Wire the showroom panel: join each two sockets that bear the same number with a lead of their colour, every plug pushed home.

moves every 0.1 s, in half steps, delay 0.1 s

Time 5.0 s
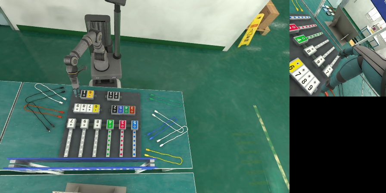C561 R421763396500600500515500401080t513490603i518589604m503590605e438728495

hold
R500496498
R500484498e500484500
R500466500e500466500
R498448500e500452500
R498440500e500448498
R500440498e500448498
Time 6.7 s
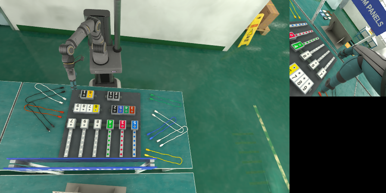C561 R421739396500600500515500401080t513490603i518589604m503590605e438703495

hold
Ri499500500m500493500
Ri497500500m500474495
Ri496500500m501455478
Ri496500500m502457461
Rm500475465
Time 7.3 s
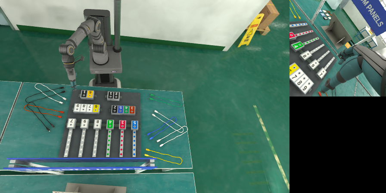C561 R421739396500600500515500401068t513490603i515589604m505552592e438703495

Rm500492482
Rm501498494
Rm501499496
Rt500503501i500497501
R502502500502494500500t500508501i500491501m500500498
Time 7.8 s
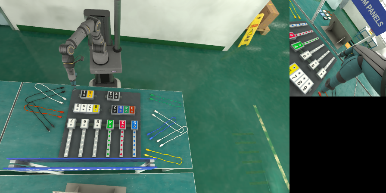C561 R421739396500600500515500401060t513490603i513587604m505536564e438703495

R505504503506488499500t500511501i500488501
R509510506510482498500t500512501i500490500
R514516510512474498500t500511500
R523528516514468497500t500511500i500494499
R532536520518462497500t500510500i500491500
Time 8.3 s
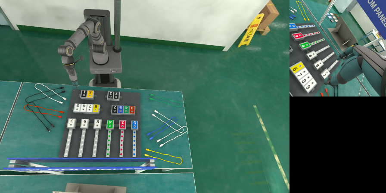C561 R423741398500600506527505404037t513505605i513573606m505536562e438704493

R537542525520460496500t500510500i500490500
R539544525520458496500t500509500i500489500
R537544525520458496500t500509500i500494500
R539544525520458496500t500503500i500493500
R539544525520460496500t500504500
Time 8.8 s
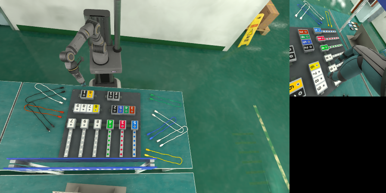C561 R431750404499598520555517419016t513519605i513560606m505536562e438705489

R540544527518460497500t500506498i500492498
R540544527518460497500t501517495i502483494m500500498
R540544527520458496500t500501500i500501500m500501500
R540544527520458496500m500500501
R537544525520458496500t499493502m500500501
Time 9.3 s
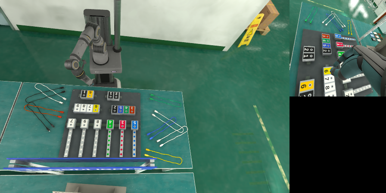C561 R439759410494595531576525440000t513530602i514547603m505537561e438706485

R540544527520460496500
R540544527520460496500
R542544527520460496500
R540544527520458496500
R540544527518458497500
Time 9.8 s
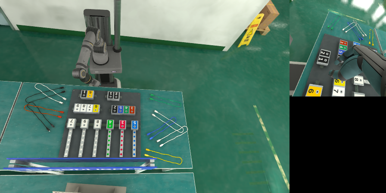C561 R448770417484589542592529474011t513523604i513556605m505537563e440709478

R540544529518458497500
R540544529520460496500
R540544529520460496500
R542544527520460496500
R540544527518458497500
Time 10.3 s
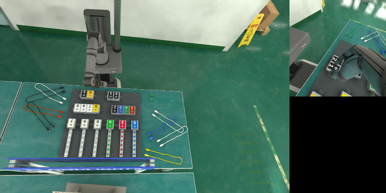C561 R457779424471583548596528508011t513523604i513556605m505537563e443712472

R542544529518458497500
R540544529520460496500
R540544529520460496500
R540544529520460496500
R540544529517458495500
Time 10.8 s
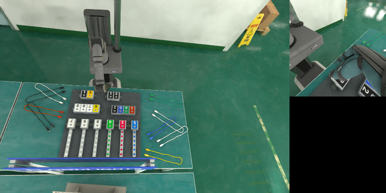C561 R466789430458577548588522542011t513523604i513556605m505537563e447718465

R540544531517458495500
R539542531518460497500
R540542531520460496500
R540544529520460496500
R538542529518460497500
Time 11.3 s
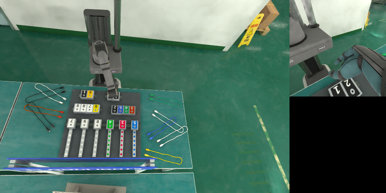C561 R475799437446572544571511569011t513523604i513556605m505537563e454725459

R531536525516464497500
R524526520514468497500
R514516512512476498500
R507510507508482499500
R503504504
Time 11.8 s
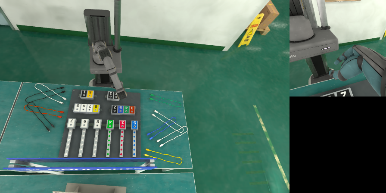C561 R480805441437568537552501586011t513523604i513556605m505537563e461733455

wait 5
R498498498
hold
hold
hold
hold
B503504500
B508511500
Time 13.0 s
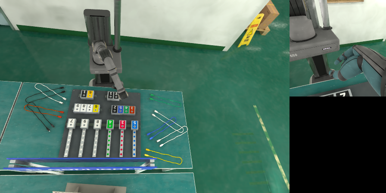C561 R481806441436568536549500587011t513523604i513556605m505537563e462734455

B514519500
B519526500
B523533500
B527538500
B531544501
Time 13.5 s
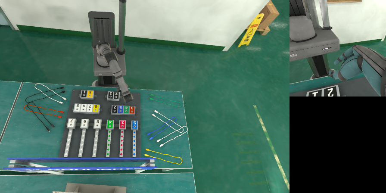C561 R492805435436568536549500587011t513523604i513556605m505537563e474734449

B535548501
B537552500
B539555500
B541557500
B541557500
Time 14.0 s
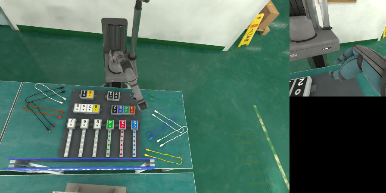C561 R521806420436568536549500587011t513523604i513556605m505537563e503734434

B541556500
B540555501
B538554501
B536551500
B533546500
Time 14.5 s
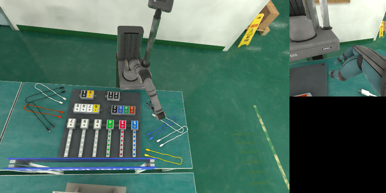C561 R552806405436568536549500587011t513523604i513556605m505537563e537734417

B530541500
B525535500
B521529500
B516522500
B511515500
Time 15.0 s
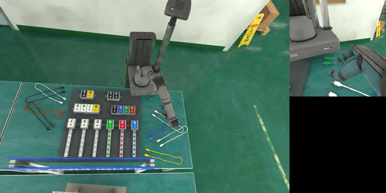C561 R578806392436568536549500587011t513523604i513556605m505537563e560734406

B506508500
hold
hold
hold
hold
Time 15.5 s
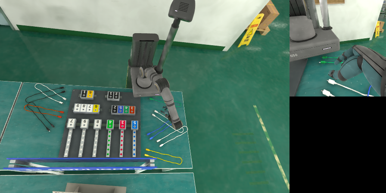C561 R583806389436568536549500587011t513523604i513556605m505537563e564734403

hold
hold
R498498498496496501500
R497498496493492503500
R499500492489486506500
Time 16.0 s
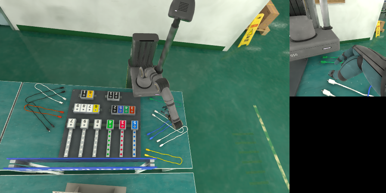C561 R583806389436568535549501587011t513523604i513556605m505537563e564734403

R497500486485480509500
R496500478481472508500
R493498473477466508500
R490498467477462508500
R489498465479462506500
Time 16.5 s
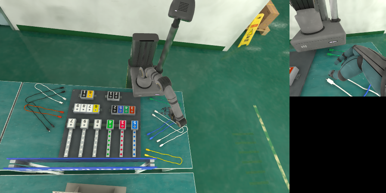C561 R581806385427567512531516594011t513523604i513556605m505537563e568733406

R489500465482460503500
R488500466486458503500
R488500466492456501500
R487500464496454501500
R487500464502454500500
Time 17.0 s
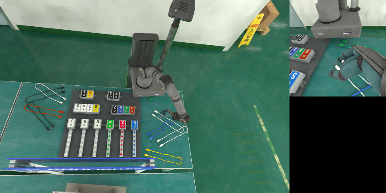C561 R579806376426565482500527596011t513523604i513556605m505537563e571731408

R487500464506456501500
R487500462513458502500
R487502462517460505500
R487510462520460507500
R487522464522462508500
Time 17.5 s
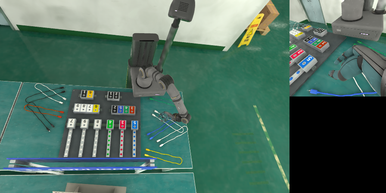C561 R577806367435567464468519593011t513523604i513556605m505537563e572732409

R490538467524464510500
R491554475525466512500
R495570485518476511500
R497578494509486506500
R498572498
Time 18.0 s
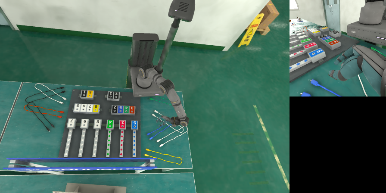C561 R575817361439568460446501584011t513523604i513556605m505537563e575740405

R498556500
R498534500
hold
hold
hold
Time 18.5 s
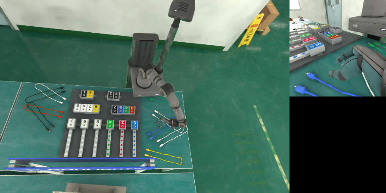C561 R575827361439568459445500583011t513523604i513556605m505537563e577748403

B501500500
B508503500
B522508500
B537513500
B547517500
B551518500
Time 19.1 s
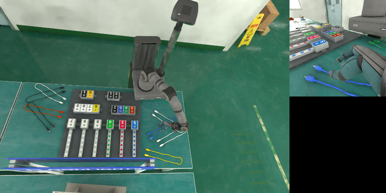C561 R581826351439568459445500583011t513523604i513556605m505537563e581748395

B548517500
B539513500
B525509500
hold
hold
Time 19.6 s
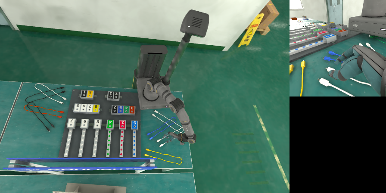C561 R591827331439568460445500583011t513523604i513556605m505537563e593748374

hold
hold
hold
hold
R498500498
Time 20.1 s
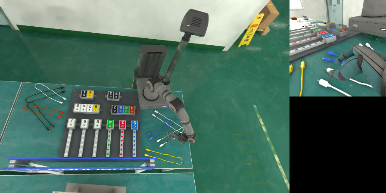C561 R591826332439568459445500583011t513523604i513556605m505537563e593748374

R496508491500502500500
R494520481
R492538469500506500500
R491552463500506500500
R492558469500506500500
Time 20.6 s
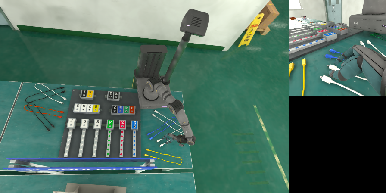C561 R590831329438568461447500585011t513523604i513556605m505537563e593753373

R494554479500504500500
R498542488
R499530494
R500516498500500498500
hold
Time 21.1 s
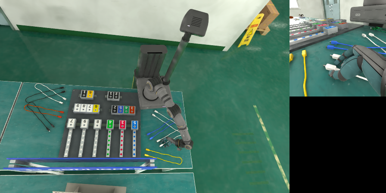C561 R590841325437568463449500586011t513523604i513556605m505537563e594767371

R498502500
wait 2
Rt499505500i500495500
R498502498
Rt499505500i500495500
Rt499505500i500494500
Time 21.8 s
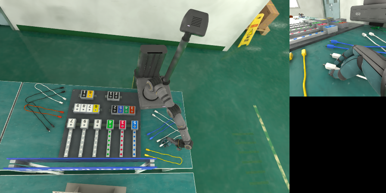C561 R590841325437568463449500586008t514524605i513554606m505537563e594767371

Rt499505500i500494500
Rt499501499i500497499
Rt500507497i501492497m500500499
R500502500t500514495i502486494m500500497
R507492507t501518493i503483492
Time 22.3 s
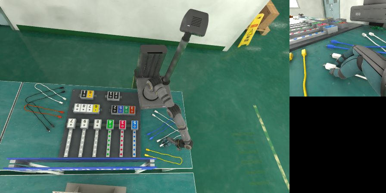C561 R590841325437568463449500586003t514528605i513550606m505537562e594767371

R519480517i503484493m500500497
R534460528t501515495i502487495m500500497
R547444536t500509497i501492497
R557426544498502498500t500508498i501493498m500500497
R564410549497506494500
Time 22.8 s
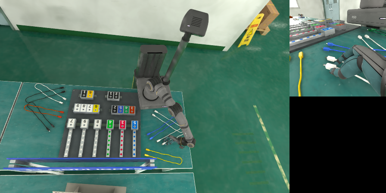C561 R595836329437568462449500586002t513529604i513549605m505537558e596762372

R564398551492514489500m500500497
R562394547487522484500t501509497i502490497
R555396543484528481500t501511496i502488496m500500498
R548400538481532477500t501513496i502487495m500501498
R539402533481534475500t501515495i502485494
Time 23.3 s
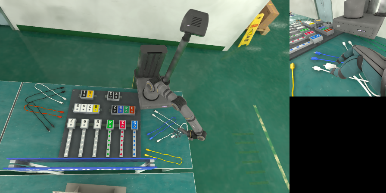C561 R609815339439571464459511591002t513529604i514549605m505537554e597745378

R536402528481534475500t502516494i503484493
R531402527483536475500t502517494i503483493
R529402523485536474500t502515495i503486495
R527402523485536472500t501509497i501491497
R526400520485536472500t501507498i501493498
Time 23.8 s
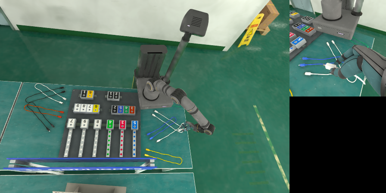C561 R618793346445577469488529595002t513529604i513549605m505538553e591730383

R522400520487536474500
R520400519487536474500
R517400515489536474500
R515398514489536472500
R515398514491536471500
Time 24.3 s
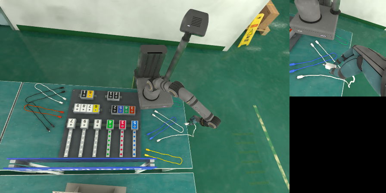C561 R624771351454585474520539590003t513529604i513550606m505538553e584719390

R510400512493536471500
R508400513495534471500
R506402511494534469500
R506402509494534469500
R503404507496534468500
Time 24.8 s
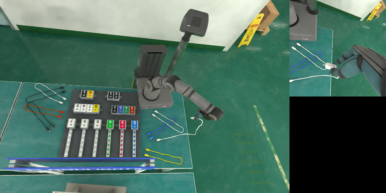C561 R627750354467592479552536577003t513529604i513550606m505538553e577712396

R501404508498534468500
R499406506500534467500t501509498i501491497
R497408507502532467500t501510497i502489496
R495410505504532465500t501512496i502487495
R495412505504530465500t502514495i503486495
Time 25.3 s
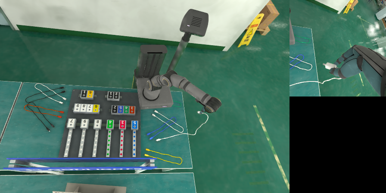C561 R628731356484597483575523562002t513529604i513550606m505538553e571708401

R493412505506530464500t502516494i503485494
R491416504505528462500t502517494i503483493
R489418504507526462500
R486422503509524462500
R486424503511522461500
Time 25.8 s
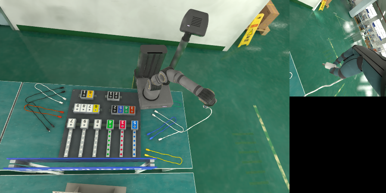C561 R628710358510599488591495541001t514529604i515549606m505538553e566706407

R486428503513522459500
R484430503513520459500
R482434503515518459500
R480436502515514459500
R478442502516512456500
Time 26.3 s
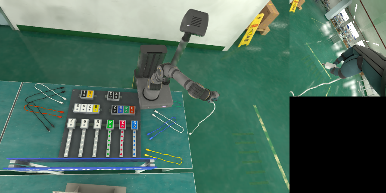C561 R626694359538592493590464524001t514529604i515549606m505538553e562704413

R476444500516510456500
R476448502518506456500
R474450501519504458500t503514495i501485494
R468450504519500458500t502508497i499490496
R458446506517498460500t502507498i499492497
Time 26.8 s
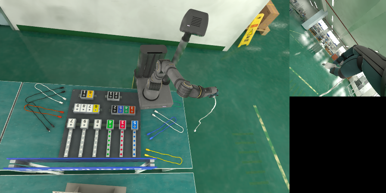C561 R622681360566575500575435512002t514529604i515549606m505538553e560703420

R445446510513498469500
R435450512509498482500i501493498
R437464514
R447480512t499510497i501491497
R467492506t499508498i501492498
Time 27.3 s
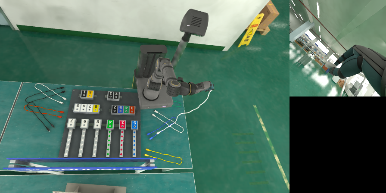C561 R611669363580560507560420505003t516528605i513550605m505538553e559702422

hold
Ri501492497
hold
hold
hold
